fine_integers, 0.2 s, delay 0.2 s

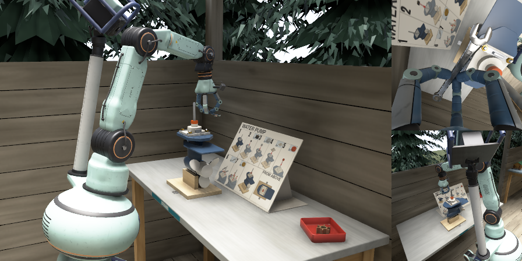R 422 121 1044, 7 -4 -100, -99 13 -7, 8, tips 0 -20 133, 7 4 132, -7 4 132. Base. Camera -430 -1376 1313, 46 87 -20, 88 -47 0
42190,12094,104410,-20464,23427,-1137,774,0,-1970,13264,701,445,13210,-661,378,13222,0,0,0

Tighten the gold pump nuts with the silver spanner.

38603,21140,101328,-21624,22300,-978,0,0,-1606,13070,307,160,12910,-247,112,12919,10,-1,0
